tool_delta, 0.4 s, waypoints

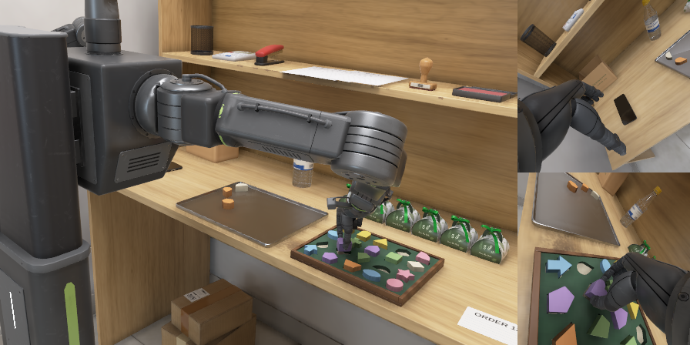R 221 508 1005, 0 100 0, -10 0 99, 17, tips 13 18 105, 13 59 106, 5 37 55, -9 35 50, -18 34 45. L -391 271 1424, 0 100 0, -66 0 -75, 81, tips 13 10 103, 18 -89 104, 3 -90 105, -11 -90 102, -24 -88 86. Base. Camera 552, 2 33 94, 100 -5 0

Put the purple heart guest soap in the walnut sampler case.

R500500514501499500485t502507498i501493499m500500500r500501499l500500500 L500500500500500500500 B500500500
